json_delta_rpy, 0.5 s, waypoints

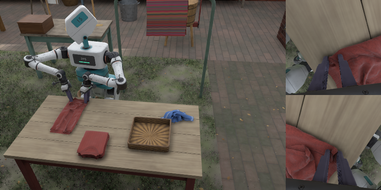R 329 -92 797, 4 17 -98, -92 -38 -10, 18. L 314 51 796, 7 -16 -98, 98 -15 9, 24. Base. Camera 1780 1004 2106, -76 -23 -60, -27 96 -3

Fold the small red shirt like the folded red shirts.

{"right": {"position": {"x": 7.3, "y": 2.9, "z": -0.5}, "grip": 0.02}, "left": {"position": {"x": 9.1, "y": -0.8, "z": 0.4}, "rotation": {"roll": -0.1, "pitch": -0.1, "yaw": -0.1}, "grip": 0.03}, "base": {"forward": -0.1, "left": 0.0, "turn_left": 0.0}}
